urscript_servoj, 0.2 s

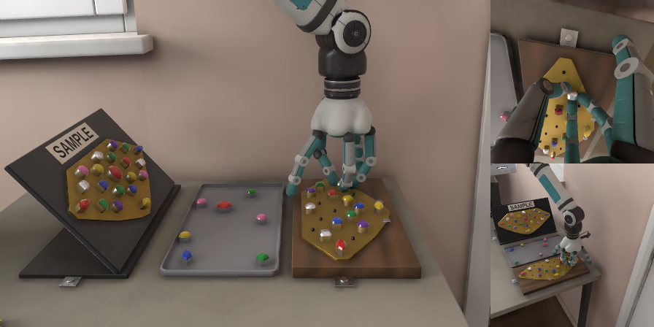R joints -23 78 51 0 50 70, 695 275 778, 0 0 -100, 69 -72 0, 18, tips 0 -16 147, 89 -29 145, 10 14 147, -11 14 146, -92 -30 143. Torso joints 758. Base. Camera 598 -587 1100, -8 95 -31, 100 6 -5
servoj([-0.4092, 1.3654, 0.8953, -0.0043, 0.8788, 1.2181])
rq_move(226)
set_thumb([0.000, -0.016, 0.147])
set_index([0.089, -0.029, 0.145])
set_middle([0.010, 0.014, 0.147])
set_ring([-0.011, 0.014, 0.146])
set_little([-0.092, -0.030, 0.143])
set_torso([0.758])
set_base([0.000, 0.000, 0.0000])

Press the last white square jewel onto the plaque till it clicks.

servoj([-0.4090, 1.3661, 0.8924, -0.0041, 0.8812, 1.2180])
rq_move(219)
set_thumb([0.000, -0.018, 0.147])
set_index([0.094, -0.030, 0.143])
set_middle([0.011, 0.015, 0.147])
set_ring([-0.011, 0.016, 0.146])
set_little([-0.096, -0.031, 0.141])
